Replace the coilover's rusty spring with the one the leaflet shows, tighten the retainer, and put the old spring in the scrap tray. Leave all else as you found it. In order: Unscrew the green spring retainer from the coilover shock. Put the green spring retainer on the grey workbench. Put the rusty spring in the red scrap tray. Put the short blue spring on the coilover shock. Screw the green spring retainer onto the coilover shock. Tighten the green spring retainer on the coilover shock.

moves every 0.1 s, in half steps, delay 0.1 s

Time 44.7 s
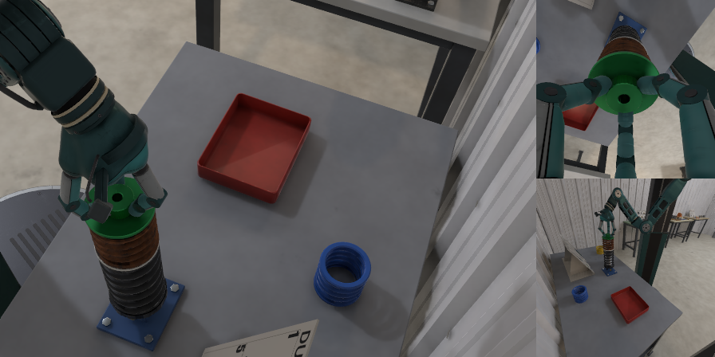C555 R466664352500600500405500532033t500474651i520512652m479512652e422647402

R502498501501436498500
R502494501501460498500
R502486501
R502480501
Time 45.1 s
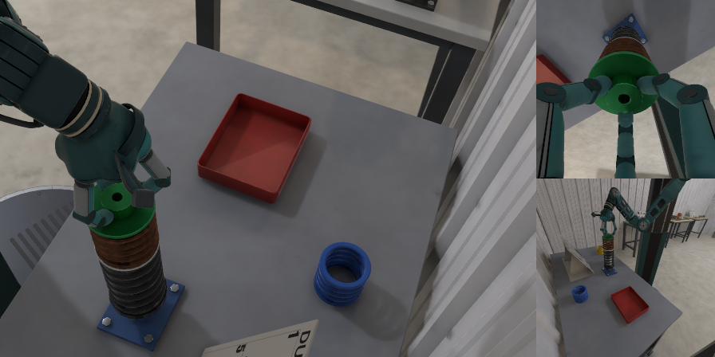C555 R466663352500600500401500490033t500474651i520512652m479512652e422645397

R500476500
R500480500
R500486500
R500492500
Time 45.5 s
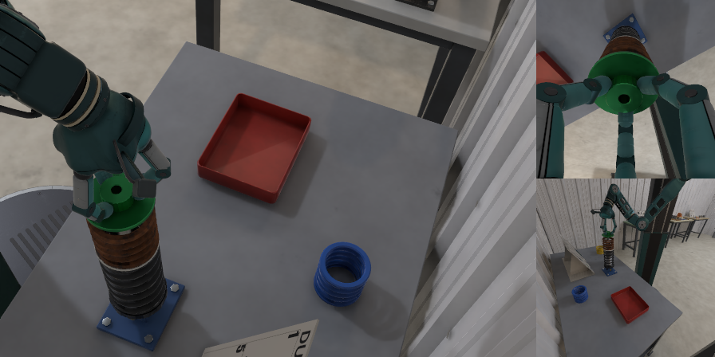C555 R466659352500600500401500489033t500474651i520512652m479512652e423643395

R500494500
hold
hold
R497492522498500499500
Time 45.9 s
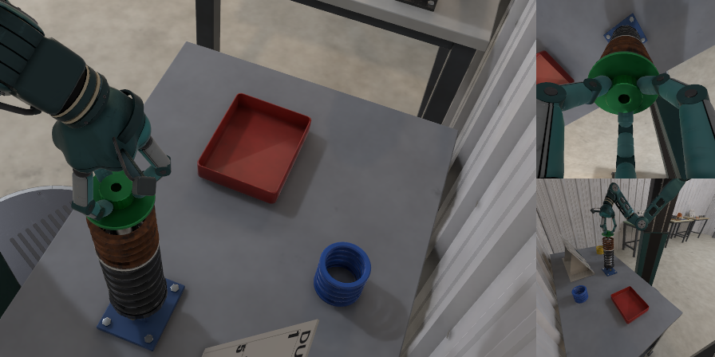C555 R466658352500600500401500489033t500474651i520512652m479512652e423643394

R494488549496502495500
R493494577493502493500
R491502597491504492500
R490514606492504490500
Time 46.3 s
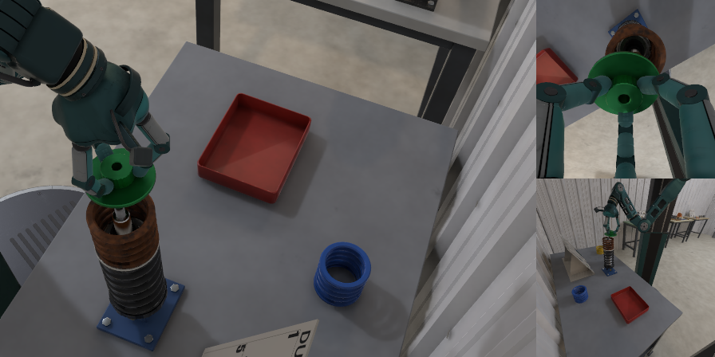C555 R466657361503600497401503490033t500474651i520512652m479512652e422647401

R491524604492504490500
R493540595495504492500
R492556585496504495500
R493576569496502495500
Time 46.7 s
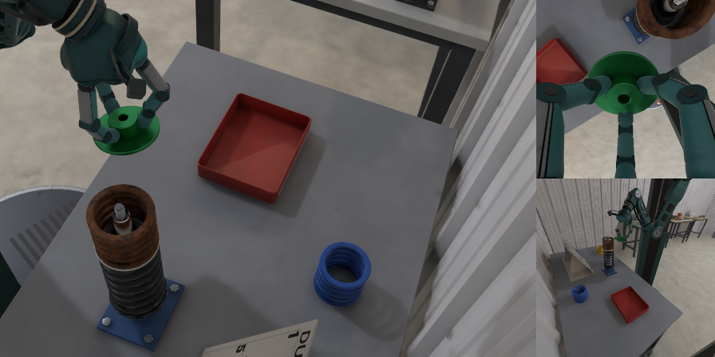C555 R464664385510599490401510493033t500474651i520512652m479512652e408656427

R495588552498502496500
R496598536499504497500
R497602522501504498500
R498606513503504502500
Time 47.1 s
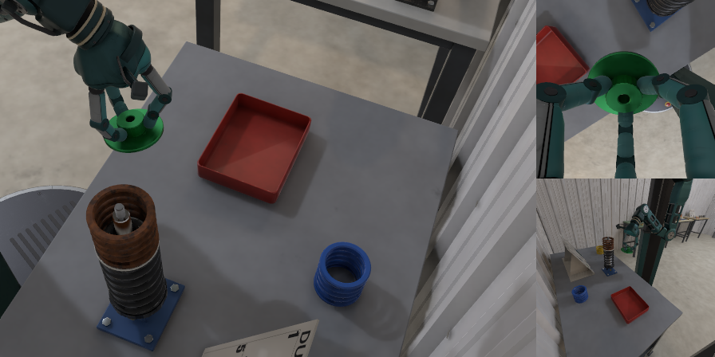C555 R463680395512599488401511495033t500474651i520512652m479512652e396657440

R500604507505504503500
R501604503505504503500
R500606500507504504500
R500606500507504507500
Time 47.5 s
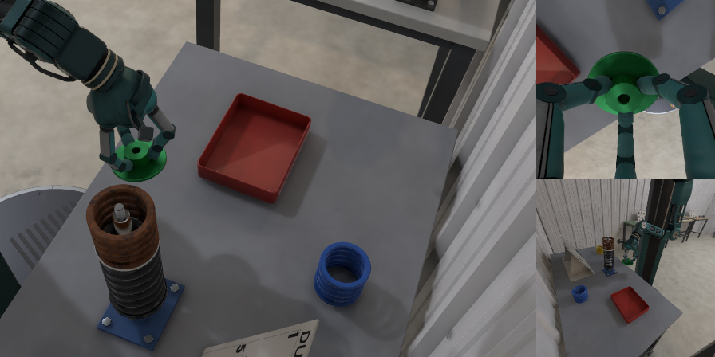C555 R463703397509599491400509498033t500474651i520512652m479512652e390656445

R501602498509504508500
R501598498509504508500
R502588497507502507500
R503568499506502506500
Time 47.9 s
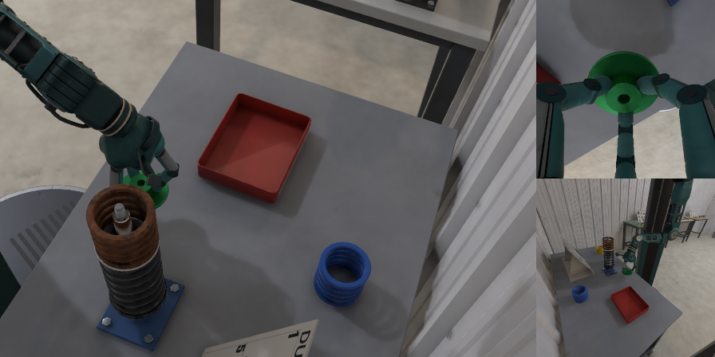C555 R462726397503600497400503502033t500474651i520512652m479512652e394657441

R500548500
R500534500502500501500
R500526500
R500514500
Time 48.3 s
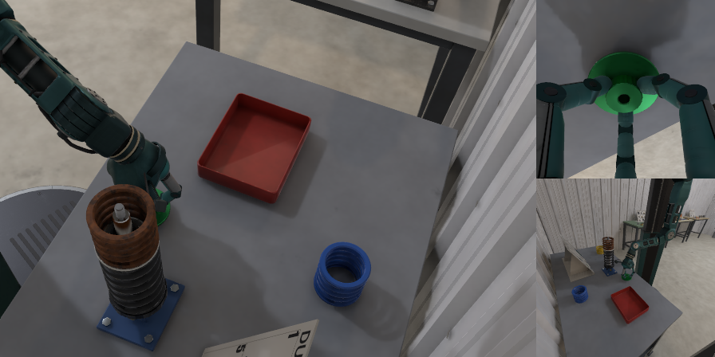C555 R463739397499600500400499502033t500474651i520512652m479512652e398657437

hold
hold
Rt500517492i474485484m527484484
R500496500t500506498i491494496m510494496
R500494500t500499500i501500500m499500500
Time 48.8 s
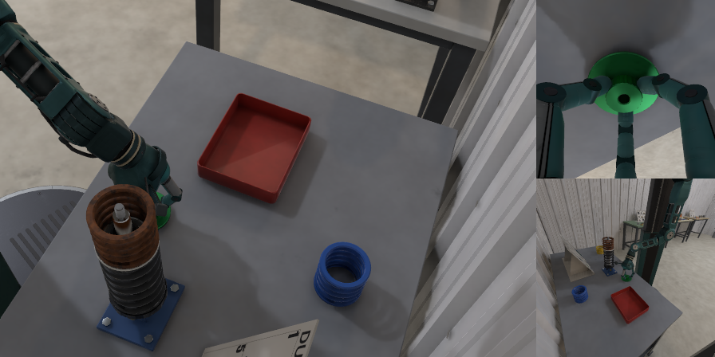C555 R463740397499600500400499502034t500473651i520512652m478513652e398657437

R500488500t500499500
R500466500t500499500i501501500m499501500
R500440500499500497500t500498500i501501500
R498416499496502495500t500494500i506503500m495503500
